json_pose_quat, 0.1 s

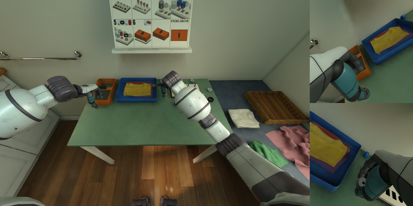R 757 -69 66, 0 0 -100, 100 0 0, 27, tips 22 33 153, 29 79 154, 6 82 155. L 609 358 148, 0 0 -100, -100 0 0, 56, tips 22 -19 154, 30 -96 155, 6 -96 155. Base. Head 0 52. Camera 170 0 694, 61 0 -79, 0 -100 0
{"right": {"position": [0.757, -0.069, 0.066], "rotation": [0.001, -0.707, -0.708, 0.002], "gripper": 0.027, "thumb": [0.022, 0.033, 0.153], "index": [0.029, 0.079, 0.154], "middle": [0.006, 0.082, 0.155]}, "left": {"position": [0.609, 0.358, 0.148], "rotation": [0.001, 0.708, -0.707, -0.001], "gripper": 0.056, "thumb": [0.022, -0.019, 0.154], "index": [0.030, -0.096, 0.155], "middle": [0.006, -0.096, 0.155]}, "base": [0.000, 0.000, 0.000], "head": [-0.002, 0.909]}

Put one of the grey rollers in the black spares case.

{"right": {"position": [0.779, -0.087, 0.079], "rotation": [0.001, -0.707, -0.707, 0.002], "gripper": 0.012, "thumb": [0.022, 0.044, 0.150], "index": [0.030, 0.072, 0.153], "middle": [0.006, 0.078, 0.153]}, "left": {"middle": [0.006, -0.095, 0.154]}}
